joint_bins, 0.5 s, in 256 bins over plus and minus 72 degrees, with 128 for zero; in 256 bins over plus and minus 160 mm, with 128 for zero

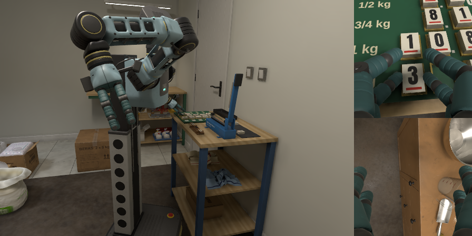R joints 126 25 72 101 -99 -94 -67, 164 -655 320, 40 -13 -91, 38 -88 30, 112, tips 19 -66 131, 19 66 131, -19 66 131, -19 -66 131. L joints -40 -5 81 111 81 -67 31, 127 594 44, 72 26 -64, 34 -94 0, 25, tips 19 21 131, 19 -21 131, -19 -21 131, -19 21 131. Torso joints 718. Base. Camera 369 -1118 468, -16 95 -27, 99 17 2

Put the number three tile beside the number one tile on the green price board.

128 128 128 128 128 128 128 255 128 128 128 128 128 128 128 128 128 128 128 128 128 128 128 128 128 128 128 83 128 132 128 128 123 128 128 121 129 128 134 129 128 128 128 128
